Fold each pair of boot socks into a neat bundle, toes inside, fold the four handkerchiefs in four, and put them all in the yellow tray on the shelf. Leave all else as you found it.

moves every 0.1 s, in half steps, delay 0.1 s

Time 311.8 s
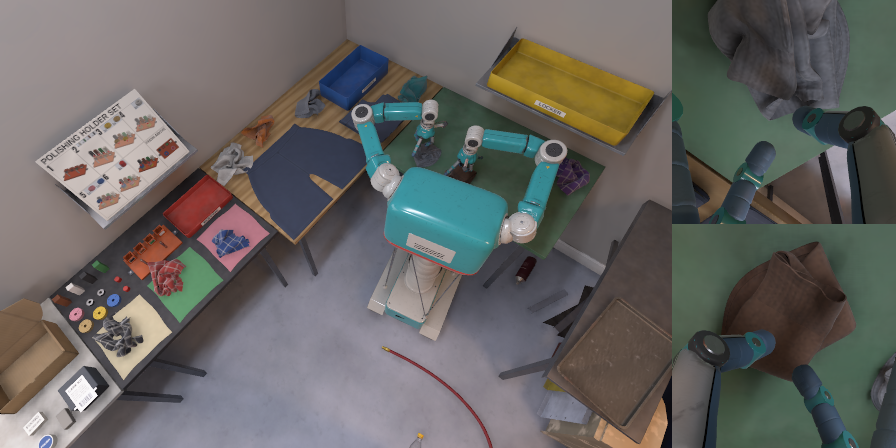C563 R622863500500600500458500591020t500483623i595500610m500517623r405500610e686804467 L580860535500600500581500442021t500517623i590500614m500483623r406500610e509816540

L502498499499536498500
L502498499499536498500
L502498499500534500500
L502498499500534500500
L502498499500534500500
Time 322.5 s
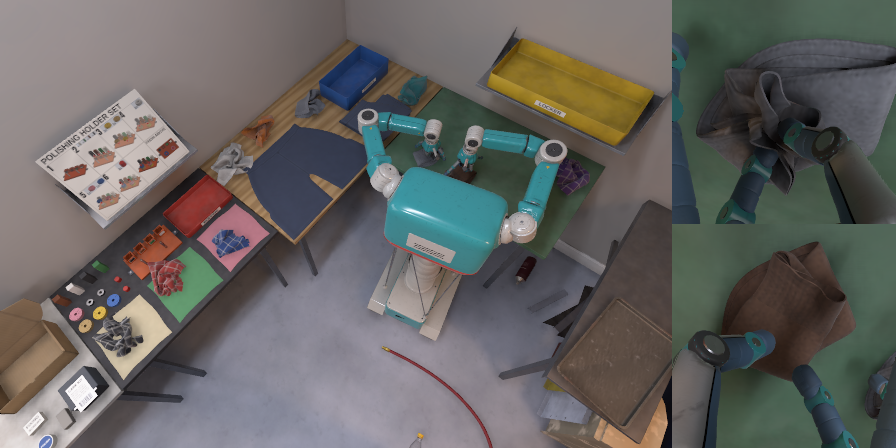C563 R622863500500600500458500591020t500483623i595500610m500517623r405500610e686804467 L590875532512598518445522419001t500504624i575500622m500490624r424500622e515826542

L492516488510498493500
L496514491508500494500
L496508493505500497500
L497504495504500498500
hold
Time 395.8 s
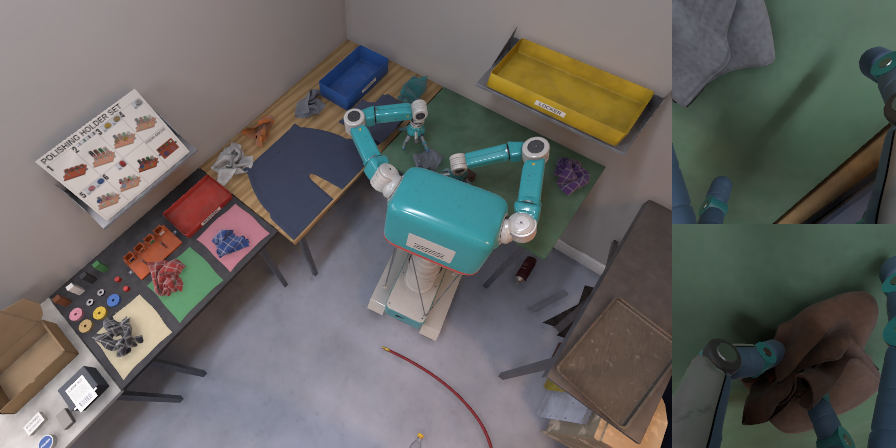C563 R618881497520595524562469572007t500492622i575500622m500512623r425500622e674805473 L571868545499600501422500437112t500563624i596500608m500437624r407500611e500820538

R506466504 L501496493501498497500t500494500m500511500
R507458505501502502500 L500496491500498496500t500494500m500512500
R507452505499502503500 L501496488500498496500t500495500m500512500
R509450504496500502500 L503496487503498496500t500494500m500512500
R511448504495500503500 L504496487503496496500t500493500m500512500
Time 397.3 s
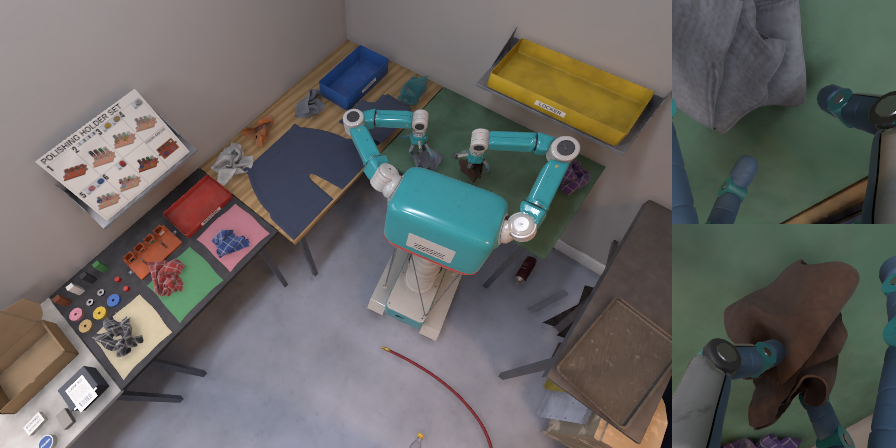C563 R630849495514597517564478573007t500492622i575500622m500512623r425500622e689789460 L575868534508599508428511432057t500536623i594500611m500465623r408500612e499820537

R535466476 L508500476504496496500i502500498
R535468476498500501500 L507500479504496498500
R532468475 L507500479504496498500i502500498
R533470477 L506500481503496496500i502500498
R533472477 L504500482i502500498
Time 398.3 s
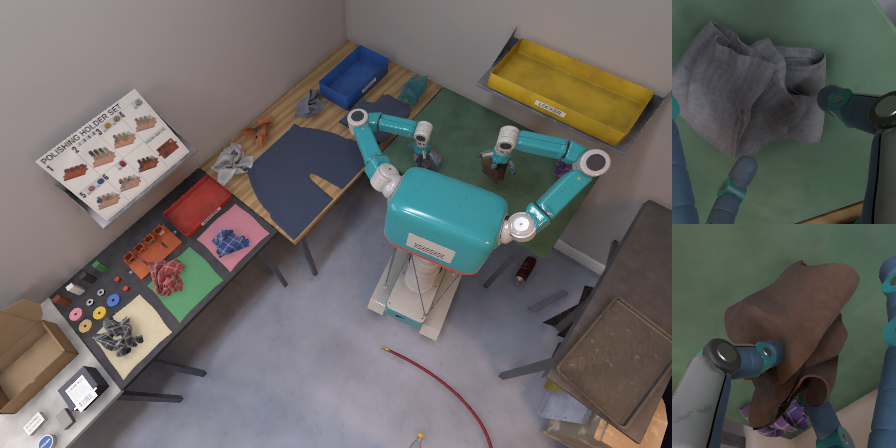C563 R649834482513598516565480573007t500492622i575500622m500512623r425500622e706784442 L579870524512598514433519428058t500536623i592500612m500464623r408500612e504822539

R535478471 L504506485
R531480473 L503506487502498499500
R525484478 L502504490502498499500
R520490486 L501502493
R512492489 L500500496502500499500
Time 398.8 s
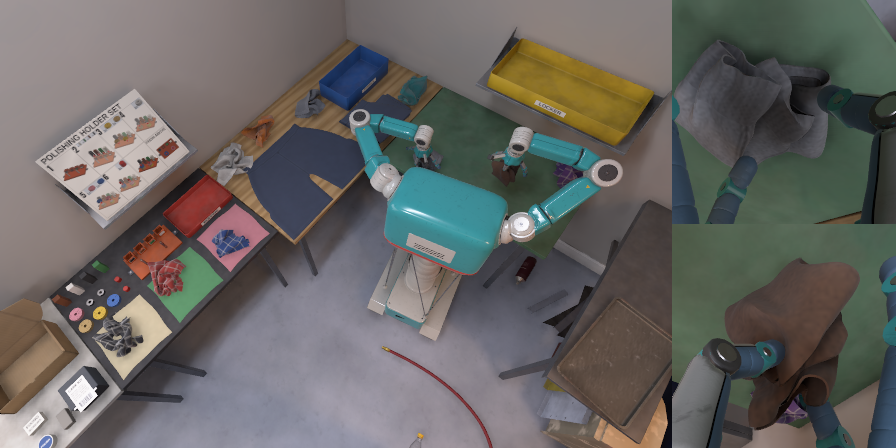C563 R658829476513598516565480573007t500492622i575500622m500512623r425500622e712784431 L580872521513598515435520427058t500536623i592500612m500464623r408500612e506824540

L498500496
R501496497
hold
hold
hold
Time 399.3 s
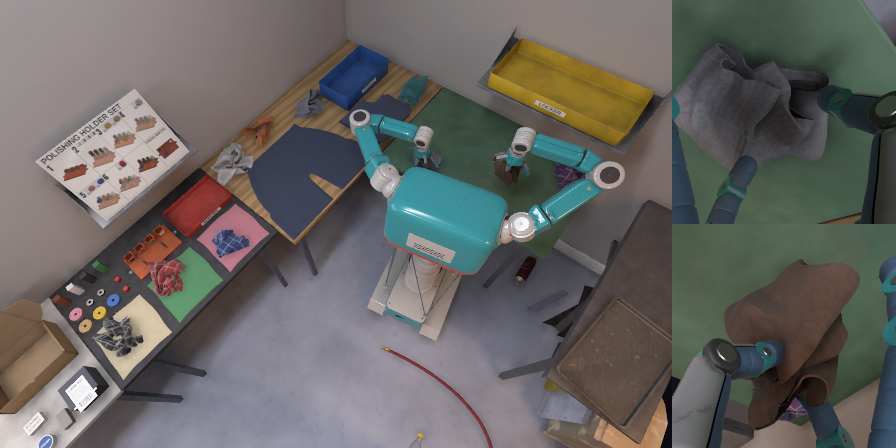C563 R659829475513598515565480573007t500492622i575500622m500512623r425500622e713784429 L580872521514598516435521427058t500536623i592500612m500464623r408500612e506824540

hold
hold
hold
hold
hold
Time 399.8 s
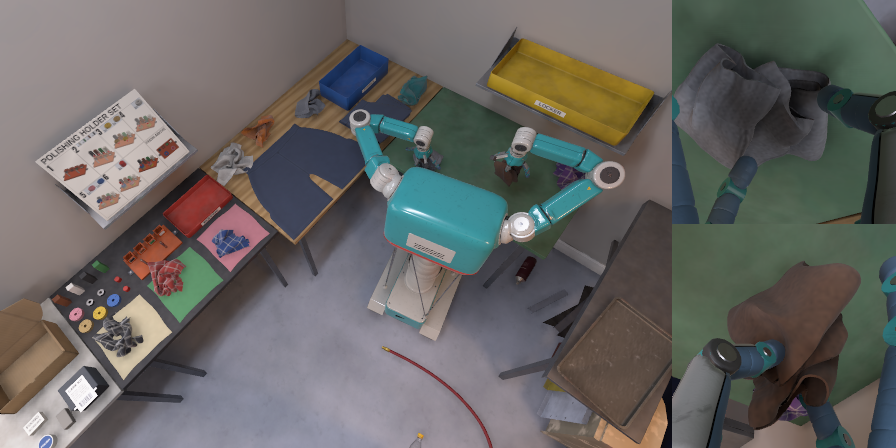C563 R659829475513598515565480573007t500492622i575500622m500512623r425500622e713784429 L580872521514598516435521427058t500536623i592500612m500464623r408500612e506824540

hold
hold
hold
hold
hold
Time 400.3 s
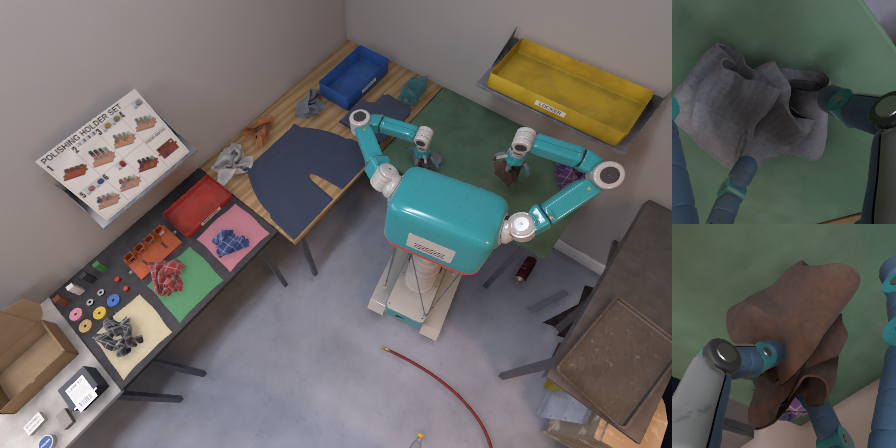C563 R659829475513598515565480573007t500492622i575500622m500512623r425500622e713784429 L580872521514598516435521427058t500536623i592500612m500464623r408500612e506824540

hold
hold
hold
hold
hold
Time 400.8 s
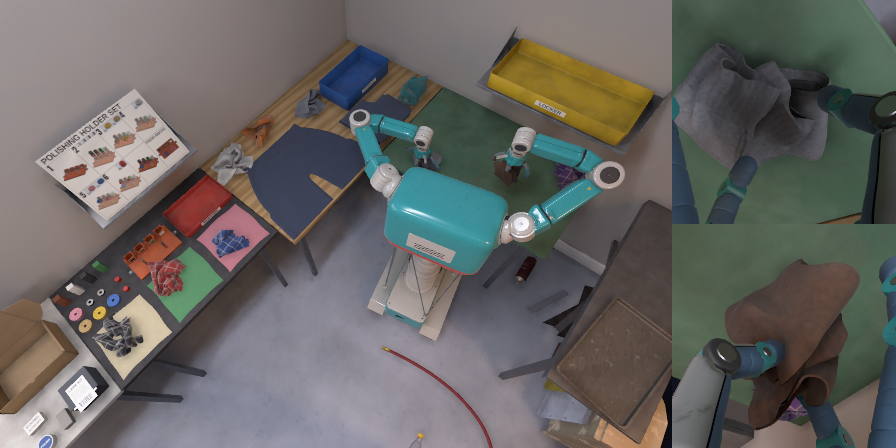C563 R659829475513598515565480573007t500492622i575500622m500512623r425500622e713784429 L580872521514598516435521427058t500536623i592500612m500464623r408500612e506824540

L502500495500504500500t500502500m500498500
L506506490500512500500
L509516487500522500500
L511524486500530500500
L506532490500524500500
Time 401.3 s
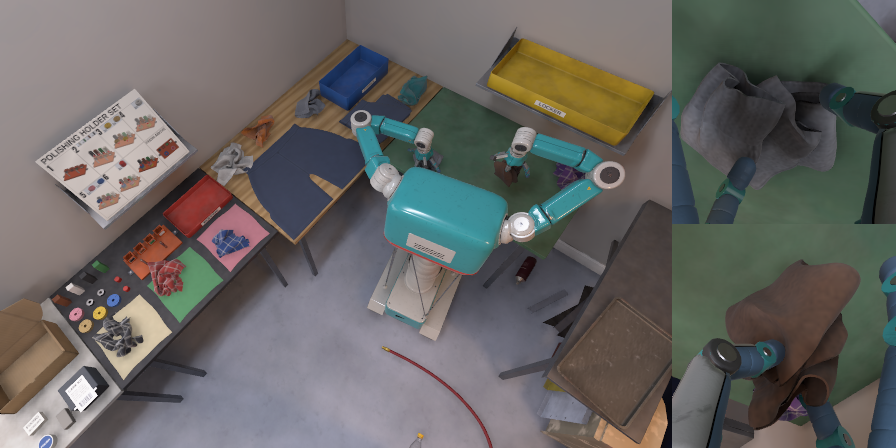C563 R659829475513598515565480573007t500492622i575500622m500512623r425500622e713784429 L581875519515598514427521435061t500537623i592500612m500463623r408500612e507825540

L503536496
L499528498500504500500
L499516498
L499506498
hold
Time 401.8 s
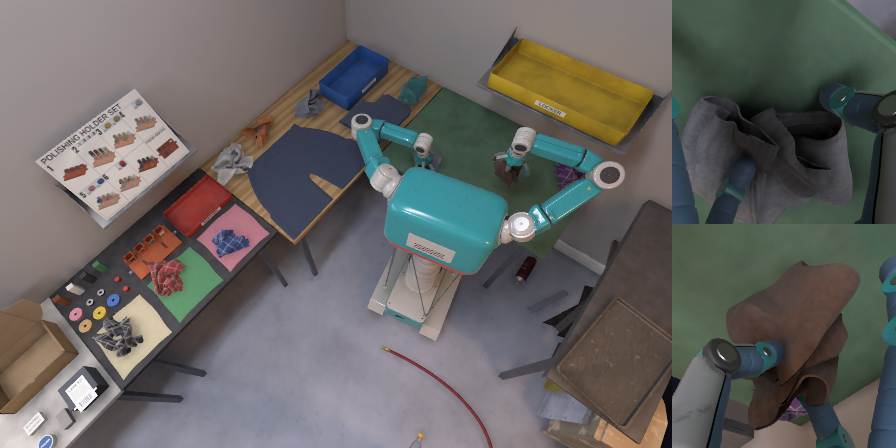C563 R659829475513598515565480573007t500492622i575500622m500512623r425500622e713784429 L582882518516598513422521441061t500537623i592500612m500463623r408500612e507831540

hold
Lt500495500m500505500
L503498501
L504500503t500495500m500505500
L504500504t500495500m500505500
L505498502t500495500m500505500
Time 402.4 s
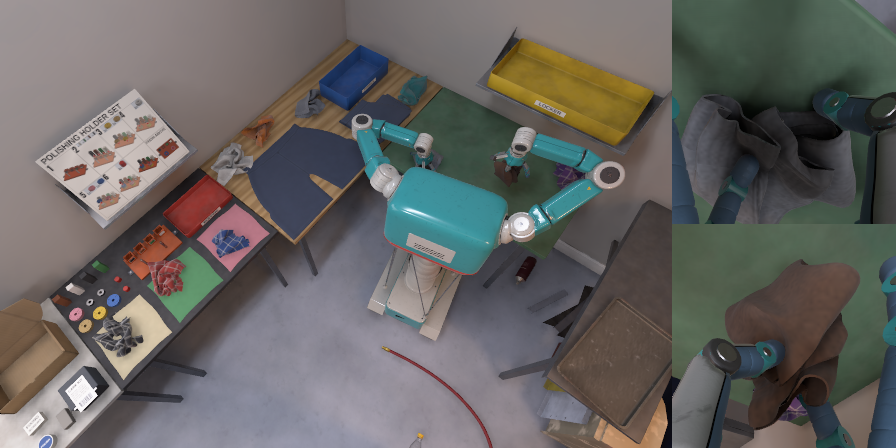C563 R659829475513598515565480573007t500492622i575500622m500512623r425500622e713784429 L583883518516598513422521441052t500532623i592500612m500467623r408500612e508831540

L505498502t500495500m500505500
L506500504t500495500m500505500
L504500504t500495500m500505500
L504498503t500495500m500505500
L504498503t500495500m500505500
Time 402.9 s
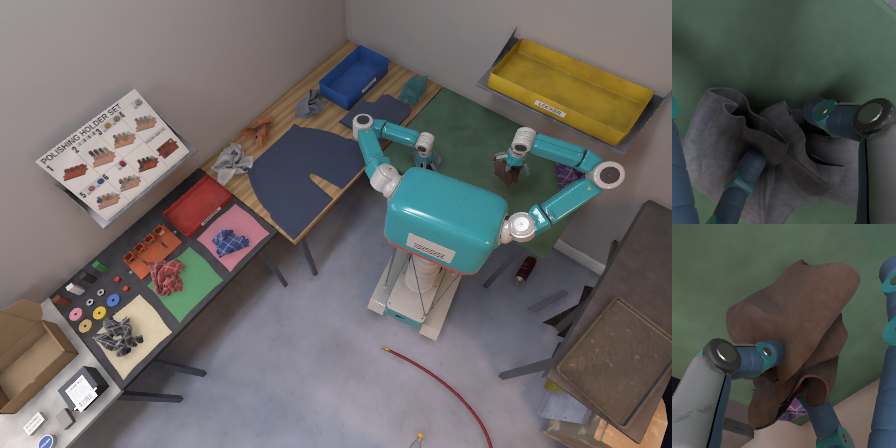C563 R659829475513598515565480573007t500492622i575500622m500512623r425500622e713784429 L584883520517598513422521441037t500524623i592500612m500474623r408500612e509831540

L505500502t500495500m500505500
L506500504t500495500m500505500
L504500504t500495500m500504500
L504500503t500495500m500504500
L504500503t500495500m500504501
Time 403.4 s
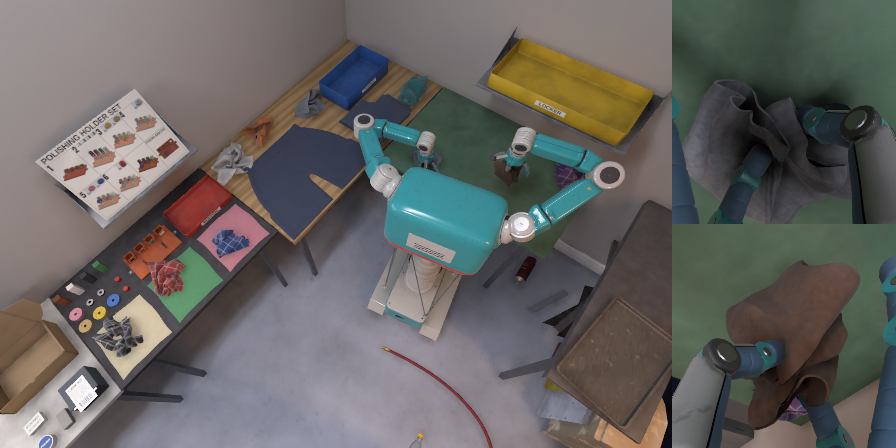C563 R659829475513598515565480573007t500492622i575500622m500512623r425500622e713784429 L586883521517598513422521441023t500517623i592500612m500480623r408500612e510831540

L504500503t500495500
L505500502t500495500m500504501
L506500504t500494499m500504500
L504500504t500494499m500505500
Lt500493499m500505500
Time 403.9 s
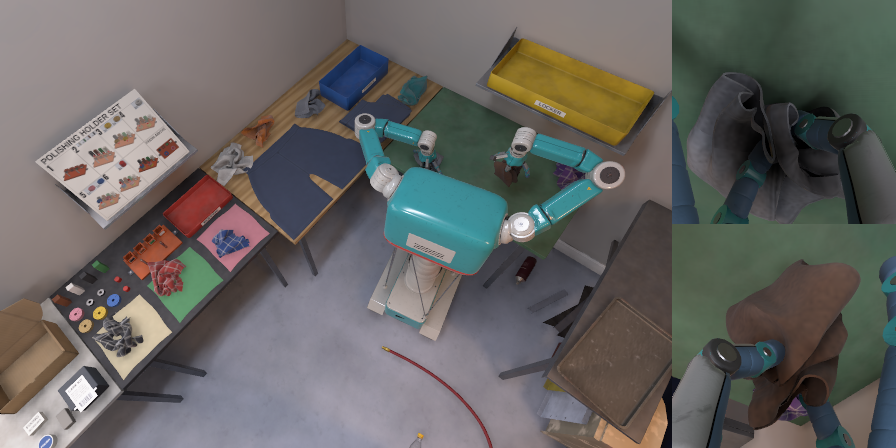C563 R659829475513598515565480573007t500492622i575500622m500512623r425500622e713784429 L587882522517598513422521441012t500511624i592500612m500486623r408500612e511831541

L500500500t500495499m500505500
Lt500492496m500509496
Lt500482488i502500499m500523485r499500499
L499500498t500474481i499500501m500533474r501500501
Lt500474481i496500503m500534473r504500503
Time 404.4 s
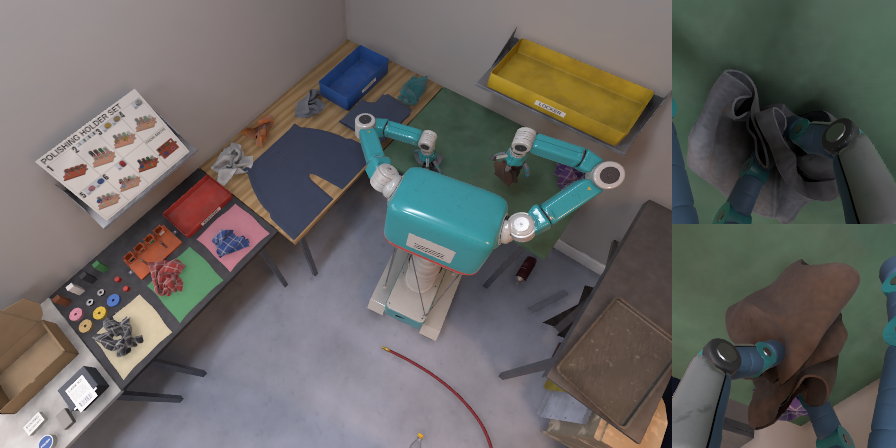C563 R659829475513598515565480573007t500492622i575500622m500512623r425500622e713784429 L587882522517598513422521441004t500507623i593500612m500489622r408500613e511831541

Lt500476482i494500504m500533474r504500503
Li495500504r504500503
Li494500504r505500503
Li494500504r503500502
Li497500502r503500502
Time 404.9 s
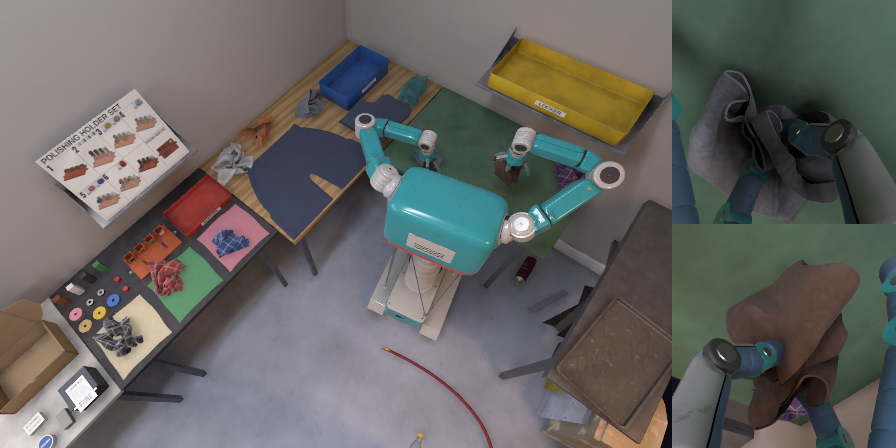C563 R659829475513598515565480573007t500492622i575500622m500512623r425500622e713784429 L587882522517598513422521441003t500506623i585500617m500489622r415500617e511831541

Li498500501r503500502
hold
Li498500501r501500501
Li498500501
Li497500501
Lr498500499
Li497500501
Li496500502
hold
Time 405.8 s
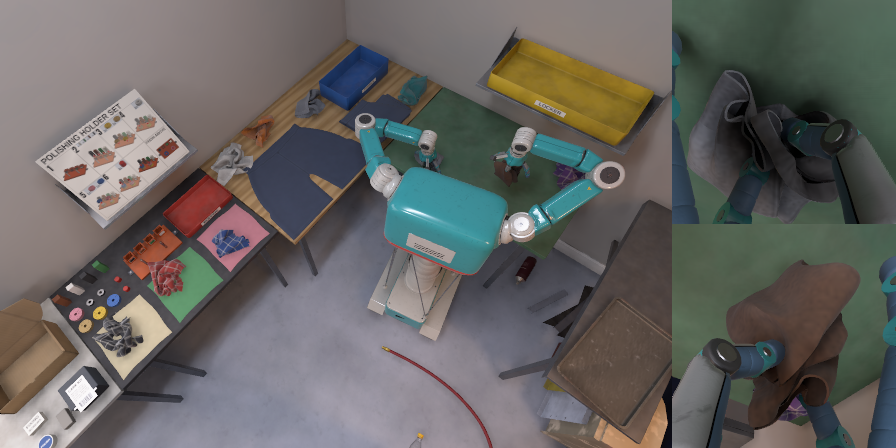C563 R659829475513598515565480573007t500492622i575500622m500512623r425500622e713784429 L587882522517598513422521441003t500506623i578500620m500489622r416500618e511831541

hold
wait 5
L500494500
L501488502
L502476504
L504464504
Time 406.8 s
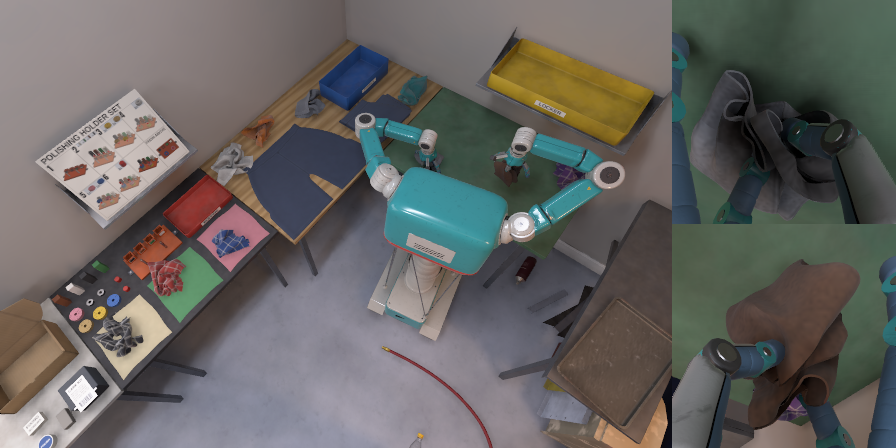C563 R659829475513598515565480573007t500492622i575500622m500512623r425500622e713784429 L588881522517598513422521441003t500506623i575500622m500490622r416500618e512831541

L508458507
L508460507
L507468505498498501500
L504480503
L503490501
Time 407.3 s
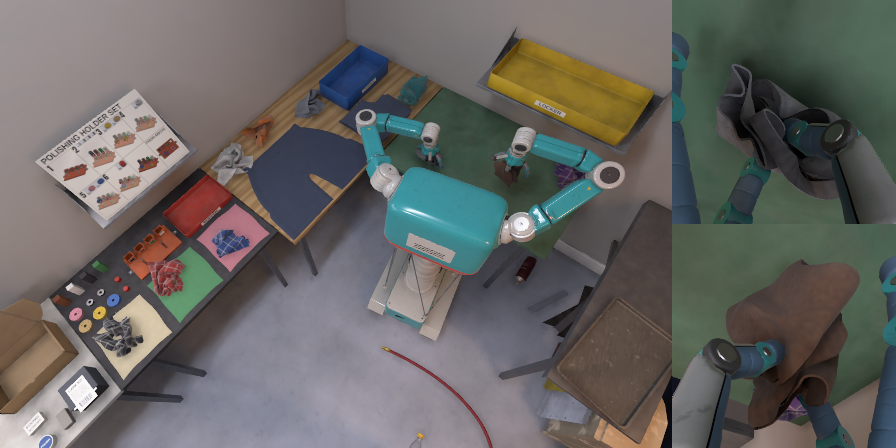C563 R659829475513598515565480573007t500492622i575500622m500512623r425500622e713784429 L589872524516598512422520441002t500506622i575500622m500490622r416500618e513826542

hold
hold
hold
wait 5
L499492498
L500484500502500499500
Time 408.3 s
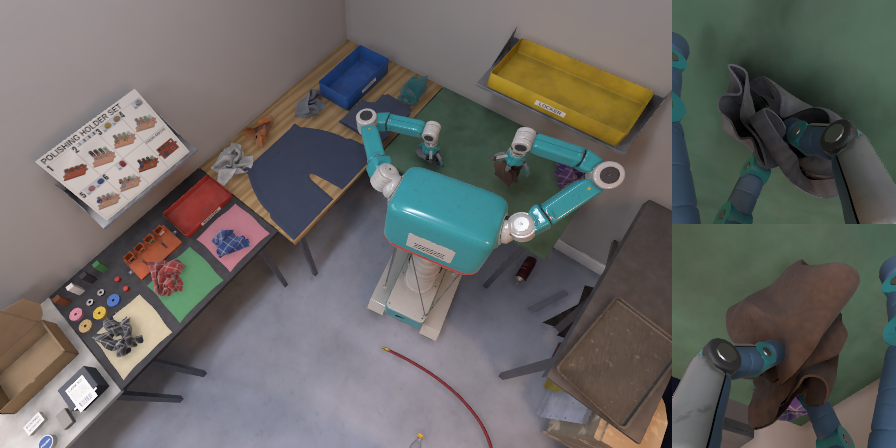C563 R659829475513598515565480573007t500492622i575500622m500512623r425500622e713784429 L590871524516598512422520441002t500506622i575500622m500490622r416500618e514825542

L504474503501498497500
L506462504501496497500
L509450504500494500500
L512442505500492500500
L513438504502492499500
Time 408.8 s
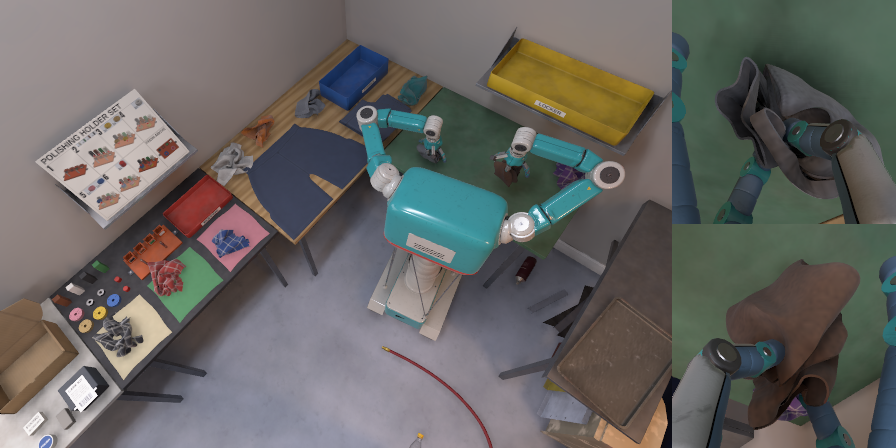C563 R659829475513598515565480573007t500492622i575500622m500512623r425500622e713784429 L591862525517598513424521438002t500506622i575500622m500490622r416500618e515821542

L513436503502492499500
L514434502500492500500
L516436501500492500500
L517436498500492500500
L518436495500492500500
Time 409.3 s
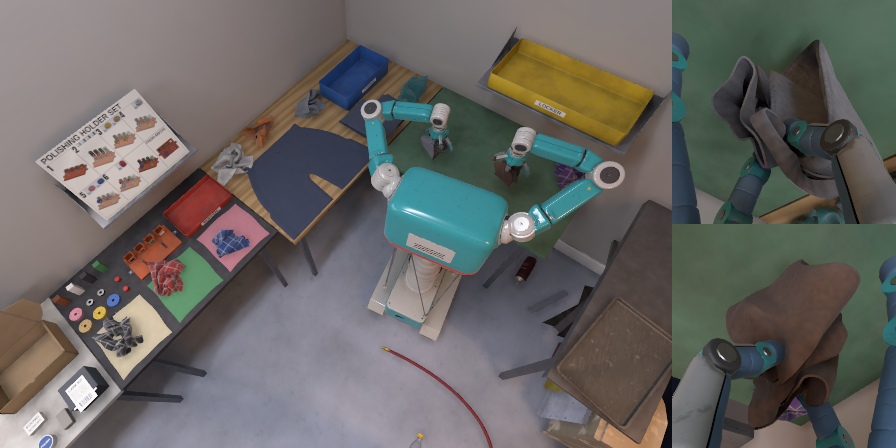C563 R659829475513598515565480573007t500492622i575500622m500512623r425500622e713784429 L595847526516598514429522433002t500506622i575500622m500490622r416500618e521812542

L520438495500492500500
L521442494502492499500e524450490
L520448495502492499500e518444487
L515458495500494500500e512458489
L509472496500496500500
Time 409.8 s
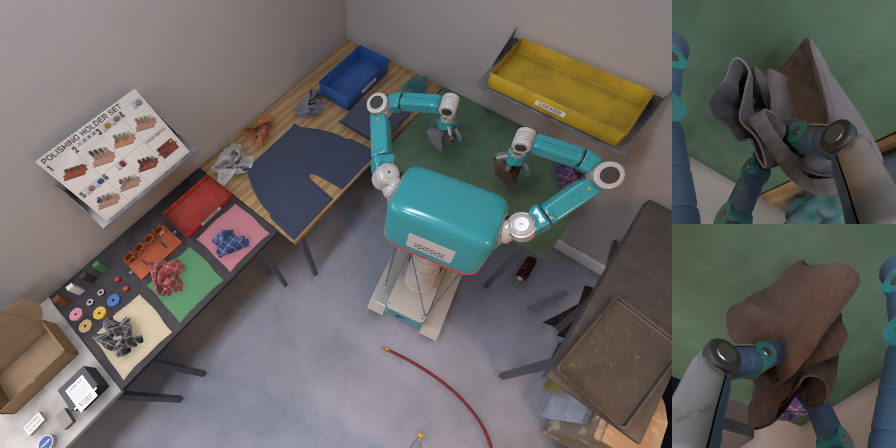C563 R659829475513598515565480573007t500492622i575500622m500512623r425500622e713784429 L601831525515598516434522428002t500506622i575500622m500490622r416500618e527800540

L504482496
L503490496
hold
hold
hold
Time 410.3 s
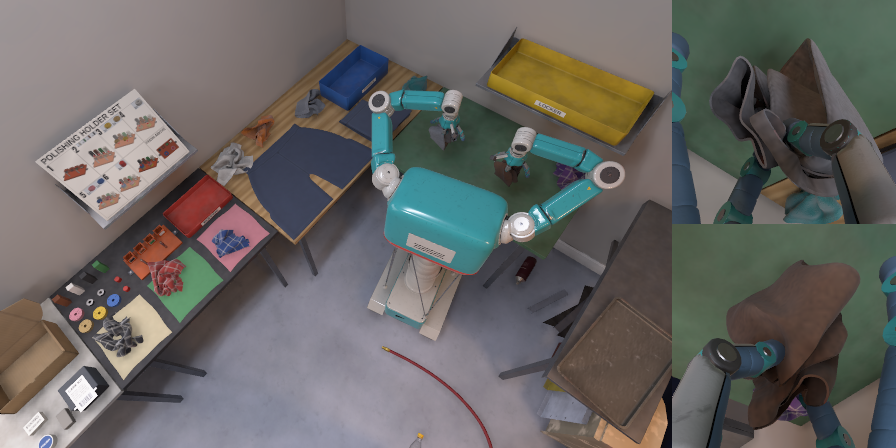C563 R659829475513598515565480573007t500492622i575500622m500512623r425500622e713784429 L602828525515598516435522427002t500506622i575500622m500490622r416500618e529797539

hold
hold
hold
hold
hold
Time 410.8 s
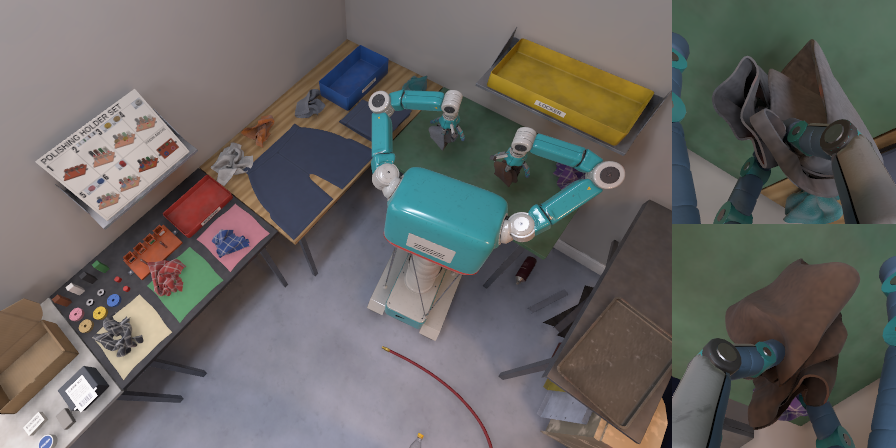C563 R659829475513598515565480573007t500492622i575500622m500512623r425500622e713784429 L602828525515598516435522427002t500506622i575500622m500490622r416500618e529797539

hold
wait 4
R499494498 L499494498
R499488498e501496502 L499488498e503498501
R499480498502500499500e501490502 L498480496e503492501
R499474498e501484502 L498474496e502484499
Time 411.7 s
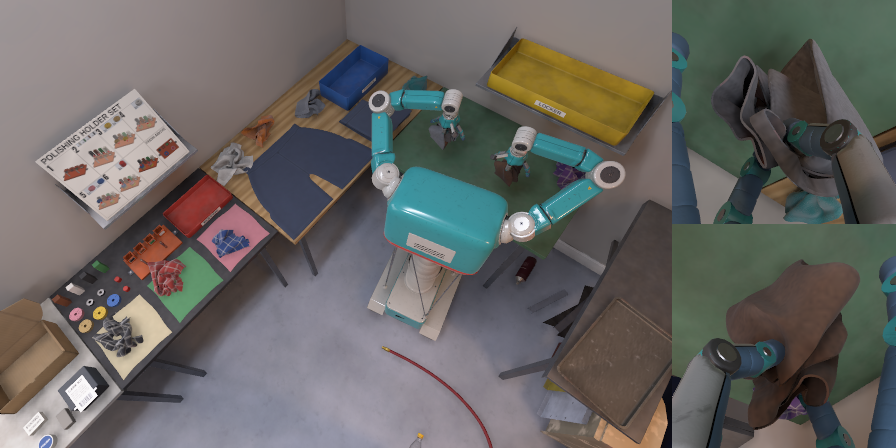C563 R659827475513598515565480573007t500492622i575500622m500512623r425500622e713784429 L602827525515598516435522427002t500506622i575500622m500490622r416500618e530797539

R498468496e499476503 L499468498e502478499
R499460498e498468501 L499460498e501470497
R499454498e498464501 L499454498e501464497
R499448498e497460499 L499448498e503460496
R497446499e497458499 L499446498e503458496
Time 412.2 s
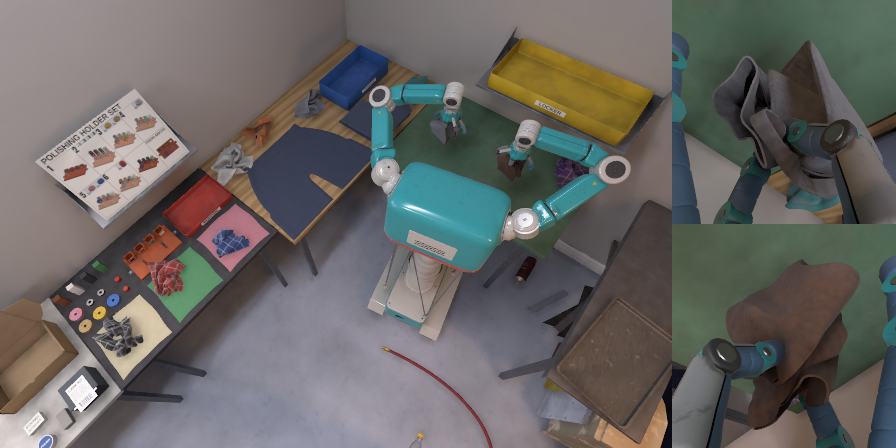C563 R659817475513598516565479573007t500492622i575500622m500512623r425500622e713777429 L602817524515598516435522427002t500506622i575500622m500490622r416500618e530790539

R499450498e497460499 L499448498e501458497
R499452498e499460498 L499452498e501458497
R499454498e499460498 L499454498e501460497
R499456498e499462498 L499456498e499462498
R499458498e500464500 L499460498e499464498
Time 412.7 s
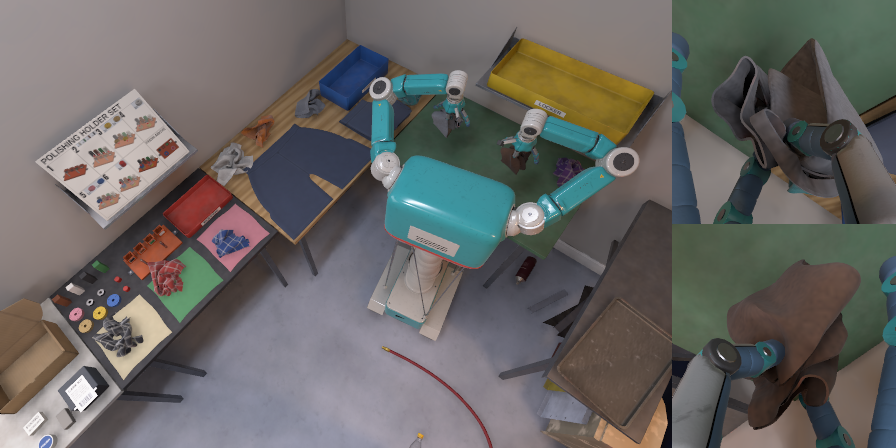C563 R659805475513598516565479573007t500492622i575500622m500512623r425500622e712765429 L602804524515598516435522427002t500506622i575500622m500490622r416500618e530778538

R499458498e500462500 L499458498e499462498
R499454498e500460500 L499454498e501460497
R499452498e497458499 L499452498e501458497
R499456498e498460501 L499456498e501460497
R499458498e500462500 L499458498e499460498
